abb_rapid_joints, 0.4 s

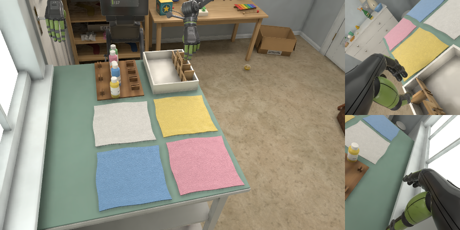R joints -16 147 10 108 119 -32 35, 500 -297 1062, 0 0 -100, 100 0 0, 96, tips 15 -12 123, 21 106 124, 4 106 125, -13 107 122, -28 104 102. L joints 105 56 -102 98 70 -57 45, 583 273 970, 8 0 -100, -99 7 -8, 32, tips 14 -23 124, 23 -70 125, 6 -70 125, -10 -40 66, -21 -40 59. Torso joints 358. Base. Camera 1691 -54 1682, -69 18 -70, 18 98 7
T_ROB_R: MoveAbsJ [-16.1,146.5,9.6,107.7,119.0,-31.7,34.8], vmax, fine, tool0;
T_ROB_R: g_MoveTo 96.0;
T_ROB_R: Set_thumb [14.9,-12.1,123.1];
T_ROB_R: Set_index [21.1,105.6,124.2];
T_ROB_R: Set_middle [3.9,106.3,125.3];
T_ROB_R: Set_ring [-12.6,106.7,121.6];
T_ROB_R: Set_little [-28.2,104.4,102.2];
T_ROB_L: MoveAbsJ [104.6,56.0,-102.2,97.7,69.7,-57.0,45.2], vmax, fine, tool0;
T_ROB_L: g_MoveTo 31.9;
T_ROB_L: Set_thumb [14.5,-23.3,124.2];
T_ROB_L: Set_index [23.3,-70.5,125.3];
T_ROB_L: Set_middle [6.2,-70.0,125.2];
T_ROB_L: Set_ring [-9.7,-39.9,66.2];
T_ROB_L: Set_little [-21.1,-39.6,59.1];
Set_torso [358.4];
Set_base [0.0,0.0,0.0];

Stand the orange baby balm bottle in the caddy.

T_ROB_R: MoveAbsJ [-16.2,146.6,9.4,108.0,118.8,-31.2,35.1], vmax, fine, tool0;
T_ROB_R: Set_thumb [14.9,-12.0,123.1];
T_ROB_L: MoveAbsJ [105.4,49.2,-101.4,96.0,79.6,-56.5,34.2], vmax, fine, tool0;
T_ROB_L: g_MoveTo 37.2;
T_ROB_L: Set_thumb [14.5,-20.8,124.1];
T_ROB_L: Set_index [23.4,-73.1,125.3];
T_ROB_L: Set_middle [6.2,-73.0,125.2];
T_ROB_L: Set_ring [-9.8,-39.9,66.2];
T_ROB_L: Set_little [-20.8,-39.6,59.1];
Set_torso [360.8];
